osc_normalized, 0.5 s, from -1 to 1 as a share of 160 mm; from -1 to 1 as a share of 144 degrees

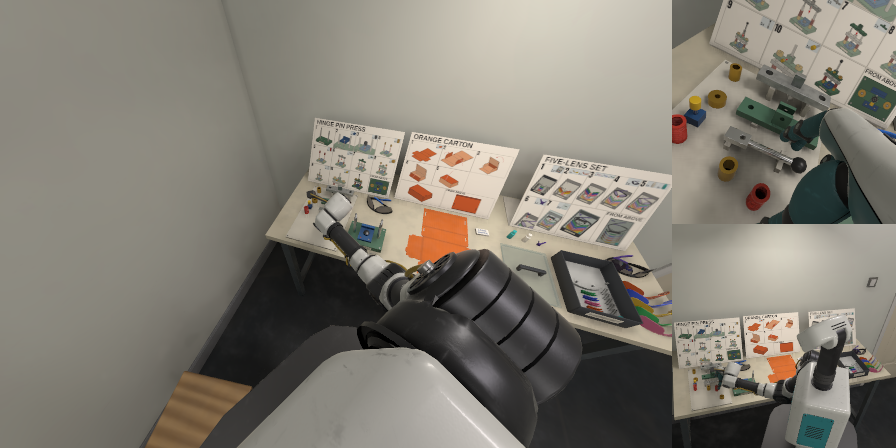R 524 -451 63, 25 10 -96, 49 -87 3, 84, tips 15 -1 125, 24 99 126, 6 97 126, -9 40 65, -21 39 59. Base. Head -41 51. Camera 48 -55 763, 47 -41 -78, -66 -75 0

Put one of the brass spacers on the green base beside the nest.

[0.085, 0.036, -0.017, 0.009, -0.007, -0.033, -0.17, 0.001, 0.041, -0.007, 0.000, -0.097, -0.003, 0.000, -0.076, 0.000, 0.002, -0.006, 0.019, 0.000, 0.000, 0.016, 0.000, 0.000, 0.000, 0.000, 0.000]
